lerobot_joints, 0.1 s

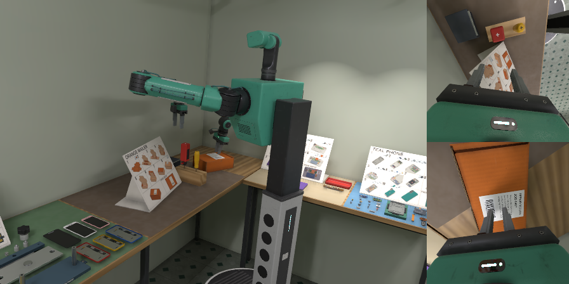R joints 89 36 -125 102 69 -49 -12, 573 -187 114, 18 5 -98, 98 -4 18, 20. L joints 102 47 -104 117 95 -82 -26, 507 199 346, 0 0 -100, -100 7 0, 60. Torso joints 842. Base. Camera -1085 1370 801, 71 -65 -26, -66 -75 7
{"right_j1.pos": 88.9, "right_j2.pos": 36.0, "right_j3.pos": -125.3, "right_j4.pos": 101.5, "right_j5.pos": 68.9, "right_j6.pos": -48.9, "right_j7.pos": -12.2, "right_grip.pos": 18, "left_j1.pos": 102.3, "left_j2.pos": 47.5, "left_j3.pos": -104.3, "left_j4.pos": 117.2, "left_j5.pos": 95.1, "left_j6.pos": -81.8, "left_j7.pos": -25.8, "left_grip.pos": 55, "t1.pos": 842.3, "forward.pos": 0.0, "left.pos": 0.0, "turn_left.pos": 0.0}

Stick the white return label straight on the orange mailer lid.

{"right_j1.pos": 88.4, "right_j2.pos": 32.7, "right_j3.pos": -124.2, "right_j4.pos": 94.0, "right_j5.pos": 82.6, "right_j6.pos": -52.5, "right_j7.pos": -21.9, "right_grip.pos": 18, "left_j1.pos": 102.3, "left_j2.pos": 47.5, "left_j3.pos": -104.2, "left_j4.pos": 117.3, "left_j5.pos": 95.1, "left_j6.pos": -81.8, "left_j7.pos": -25.8, "left_grip.pos": 55, "t1.pos": 842.2, "forward.pos": -0.1, "left.pos": -0.1, "turn_left.pos": 0.0}
